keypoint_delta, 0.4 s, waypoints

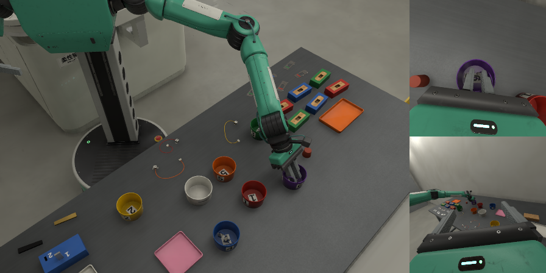R -532 596 685, 98 7 -18, -18 -1 -98, 110. L 289 975 644, 41 83 -38, -69 1 -73, 17. Camera 1010, -1 76 65, 100 1 0

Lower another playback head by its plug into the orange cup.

R500500500500501500500500500 L486470515497502497503502504
